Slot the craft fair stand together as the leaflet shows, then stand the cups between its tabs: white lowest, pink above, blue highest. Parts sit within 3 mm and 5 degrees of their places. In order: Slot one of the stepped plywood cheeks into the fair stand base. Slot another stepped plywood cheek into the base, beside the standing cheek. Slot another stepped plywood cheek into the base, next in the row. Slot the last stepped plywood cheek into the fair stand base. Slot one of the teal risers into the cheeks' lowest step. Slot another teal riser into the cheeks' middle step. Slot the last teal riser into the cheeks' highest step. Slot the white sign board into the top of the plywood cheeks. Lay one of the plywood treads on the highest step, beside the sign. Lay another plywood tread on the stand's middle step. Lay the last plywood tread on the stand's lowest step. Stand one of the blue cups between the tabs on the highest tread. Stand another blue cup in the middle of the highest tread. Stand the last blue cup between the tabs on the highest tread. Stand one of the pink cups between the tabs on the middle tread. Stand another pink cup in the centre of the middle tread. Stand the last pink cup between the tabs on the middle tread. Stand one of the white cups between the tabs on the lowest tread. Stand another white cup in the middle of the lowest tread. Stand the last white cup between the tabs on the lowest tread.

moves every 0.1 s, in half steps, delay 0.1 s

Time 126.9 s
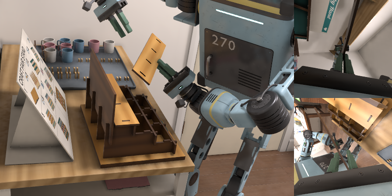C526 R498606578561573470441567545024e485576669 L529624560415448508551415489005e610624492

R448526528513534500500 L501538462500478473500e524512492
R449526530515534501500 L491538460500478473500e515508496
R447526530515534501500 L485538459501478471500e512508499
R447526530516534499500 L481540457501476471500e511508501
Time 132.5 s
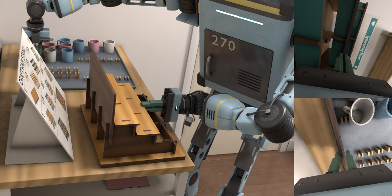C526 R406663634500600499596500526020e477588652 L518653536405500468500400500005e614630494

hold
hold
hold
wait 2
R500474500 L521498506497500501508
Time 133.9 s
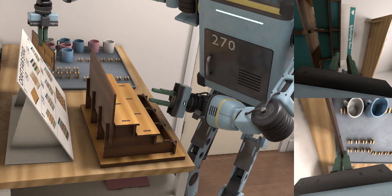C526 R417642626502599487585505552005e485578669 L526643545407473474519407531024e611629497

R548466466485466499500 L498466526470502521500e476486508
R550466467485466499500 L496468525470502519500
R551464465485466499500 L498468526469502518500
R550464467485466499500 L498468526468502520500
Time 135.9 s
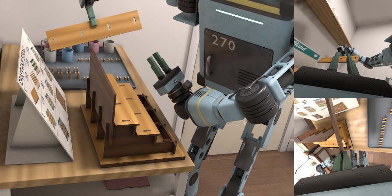C526 R473604591541582460479551583005e491574677 L523618565433429523554476581024e598618499

R553466470485466499500
R553464470485466499500
R551464470484466501500
R550464471486466502500
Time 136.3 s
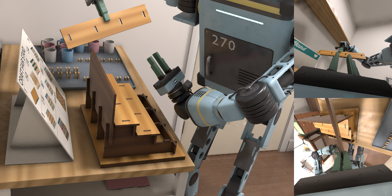C526 R484597585551577462459560569005e487574672 L523618565433429523554475581024e598618499

R552466472487466500500
R552464472485466499500
R551464470485466499500
R551464470485466499500e475494461
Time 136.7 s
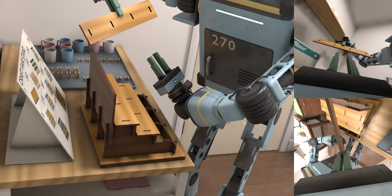C526 R495589579560574468443566549005e482575664 L523618565433429523554475581024e598618499

R552472472485468499500
R546498476486470502500
R539536479488474501500
R524570487494484499500
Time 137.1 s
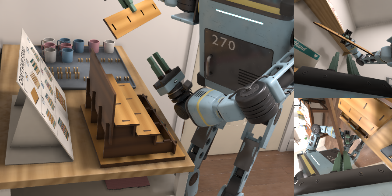C526 R506587573566571476434570527005e479574658 L523618565433429523554475581024e598618499

R513590496
R516578495
R524552492 L502500501
R519526494
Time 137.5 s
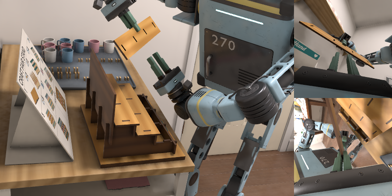C526 R510603572567570478433571523005e479577659 L522618565433429523554475581024e598618499

hold
R500500500
hold
L500500500505506498500
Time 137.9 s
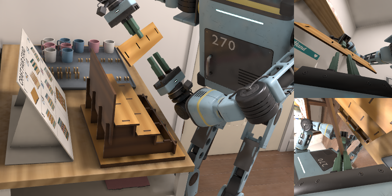C526 R512605571567571478433571523005e479578659 L523618565433429523554475581024e598618499

L500500500530532490500
L500500500555560480500
L500500500568574476500e496494500
L500500500571576475500
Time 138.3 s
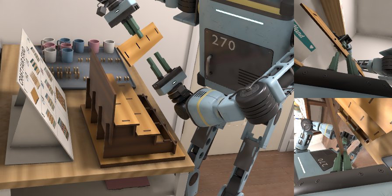C526 R512605571567571478433571523005e479578659 L523618565433429523572446543024e598618499

L500500500571578475500
L498498499566572475500
R500500500 L490490502541544485500
L482482504514514494500e486486506
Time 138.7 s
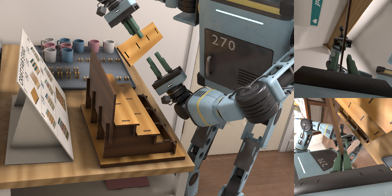C526 R512605571567571478433571523005e479578659 L522617565433429523568430479024e598618499

L479478507503502499500
L479478507
L487488503
hold
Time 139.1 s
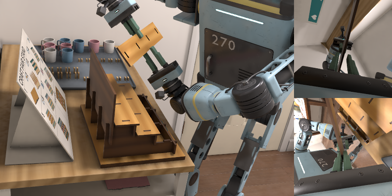C526 R512605571567571478433571523005e479578659 L518613567433429523567430478024e595615500

hold
L500498500500500500476
hold
L500500500
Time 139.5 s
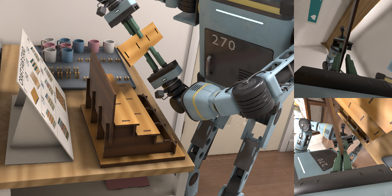C526 R512605571567570478433571523005e479578659 L518613567433429523567429478006e595615500

hold
hold
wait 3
R500500500499500502519
hold
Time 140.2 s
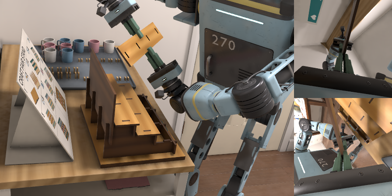C526 R512605571567571477433571523013e479578659 L518613567433429523567429478005e595615500

R500500500500500500500
hold
R491492504 L508506497499498497500
R474478512 L521520493499494493500
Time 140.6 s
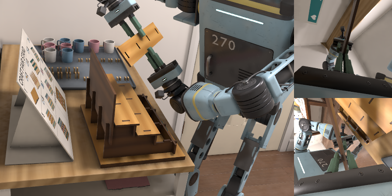C526 R511605571567571477433571523024e480577659 L518614566432430522567429478005e595615500

R457486532501498507500 L533534487501488485500
R448518559502494514497 L544544484502482479500
R441542578504492520500 L552550481500480473500e546528476
R440548584505492521500 L554550482500478473500e545526478
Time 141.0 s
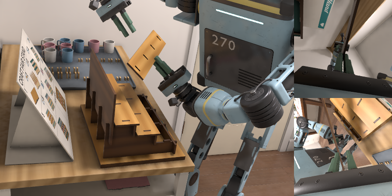C526 R500607582561576480426564521021e484576667 L528623563420441513557419486005e604621495

R439548586505492521500 L555550480501478471500e547530483
R440550584505492521500 L553550479501478471500e548534488
R440550584504492522500 L553550479501478471500e548532493
R440548584503492521500 L553552479500478473500e547532496
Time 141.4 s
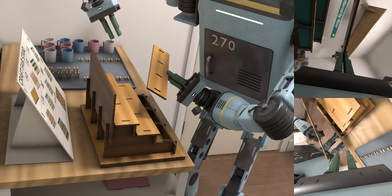C526 R487618601550586486416552518021e492574678 L539634559408461499539408494005e614627492

R440548584503492521500 L546552476500478473500e543530499
R438550583504492522500 L530552470501478471500e537526503
R438548583504492522500e530496529 L509552464501478471500e527518504
R438548583505492521500 L487552460501478471500e513512504
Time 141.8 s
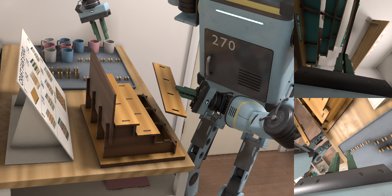C526 R474628619537593490408538514021e500572686 L546645552403481483519402498005e622633492

R438548583505492521500 L473552455500478473500e504508506
R440548584504492522500 L465550453500480473500e496504507
R438546583504492522500 L463544462501484480500
R438546583504492522500 L465538476501492489500
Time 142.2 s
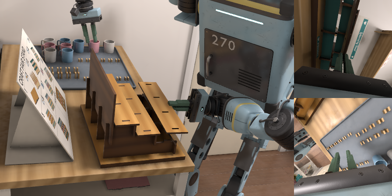C526 R461638637522597494403523509021e505570690 L540656543405500469501400500005e622634493

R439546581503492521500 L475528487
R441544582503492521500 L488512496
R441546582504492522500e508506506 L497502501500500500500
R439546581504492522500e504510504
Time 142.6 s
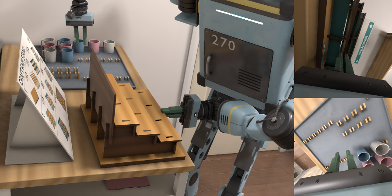C526 R448649655507600497400507503021e507570692 L536660542405501468499400499005e622635494

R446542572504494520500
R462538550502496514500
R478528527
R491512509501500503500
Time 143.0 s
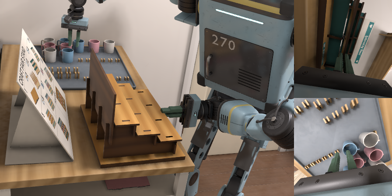C526 R439657666497600499400497500021e507571691 L536660542405501468499400499005e622635494

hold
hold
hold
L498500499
